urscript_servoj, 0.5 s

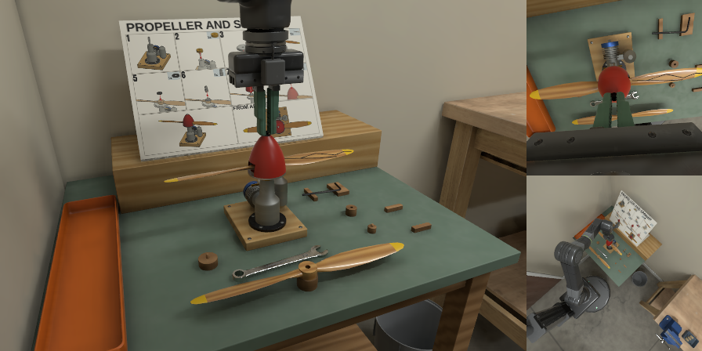R joints -27 42 73 0 65 -150, 584 194 206, 0 0 -100, -5 -100 0, 7. Torso joints 494. Base. Camera 17 411 396, 85 -32 -42, -35 -94 -1
servoj([-0.4703, 0.7277, 1.2813, 0.0009, 1.1320, -2.6198])
rq_move(238)
set_torso([0.494])
set_base([0.000, 0.000, 0.0000])

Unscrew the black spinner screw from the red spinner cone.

servoj([-0.4705, 0.7286, 1.2791, 0.0003, 1.1345, -2.9074])
rq_move(213)
set_base([0.000, 0.000, 0.0002])
